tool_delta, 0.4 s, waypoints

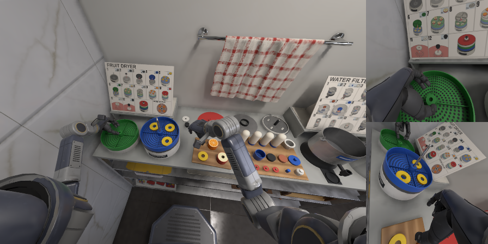R 68 539 348, 4 100 6, -63 -3 78, 46, tips 15 5 125, 15 89 126, 6 44 74, -10 40 66, -21 39 60. L -391 597 444, 39 91 16, 37 0 -93, 44, tips 15 -17 124, 23 -76 125, 6 -76 125, -10 -40 67, -21 -39 60. Base. Head 5 50. Camera 1501, 0 77 64, 100 0 0

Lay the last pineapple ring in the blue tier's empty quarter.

R489444563501500500501t500499500i500500500m500500500l499500499 L499500500500500501501t500500500i500500501m500501500r500500499l500500500 B500500500 E501499
